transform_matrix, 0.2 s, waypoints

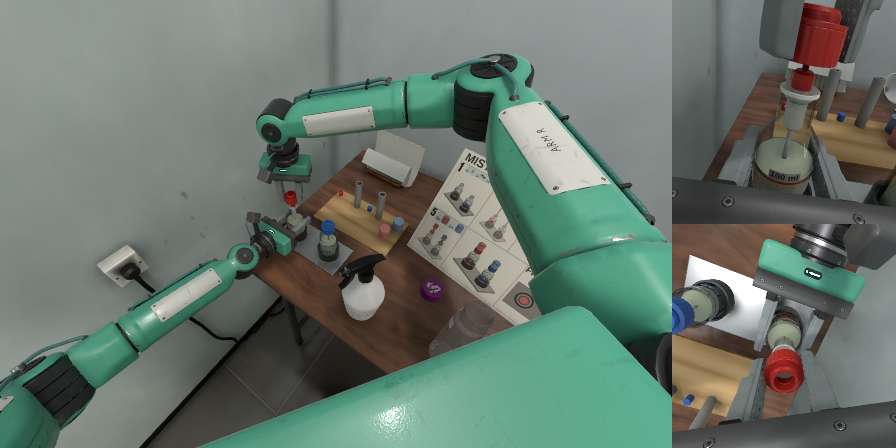R 659 -79 163, 0 0 -100, 40 92 0, 33. L 670 -94 71, 58 -80 -13, -81 -59 0, 45. Base. Head -18 49. Camera 130 -24 668, 61 -20 -76, -31 -95 0
right matrix: -0.915 0.403 0.001 0.659 0.403 0.915 0.000 -0.079 -0.001 0.001 -1.000 0.163; gripper: 0.033
left matrix: 0.073 -0.809 0.583 0.670 -0.103 -0.588 -0.802 -0.094 0.992 -0.002 -0.126 0.071; gripper: 0.045
base: 0.000 0.000 0.000
head: -0.319 0.861

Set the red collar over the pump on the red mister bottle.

right matrix: -0.915 0.403 0.003 0.658 0.403 0.915 0.001 -0.079 -0.002 0.002 -1.000 0.146; gripper: 0.000
left matrix: 0.072 -0.809 0.584 0.670 -0.103 -0.588 -0.802 -0.094 0.992 -0.003 -0.126 0.071; gripper: 0.036
